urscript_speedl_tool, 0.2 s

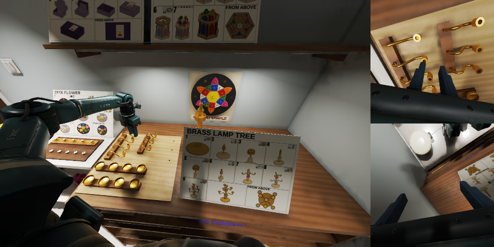R 498 139 32, 0 100 -1, -91 0 42, 110. L -294 450 543, -4 100 1, 85 3 -53, 28. Base. Head 25 35. Camera 556, 0 57 82, 100 0 0

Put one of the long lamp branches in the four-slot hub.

speedl(in_tool([0.000, 0.000, 0.000, 0.00, 0.00, 0.00]), a=5) # right
rq_move(0) # right
speedl(in_tool([-0.013, -0.089, 0.040, 0.02, -0.03, -0.46]), a=5) # left
rq_move(190) # left
set_base([0.000, 0.000, 0.00])
set_head([0.00, 0.00])
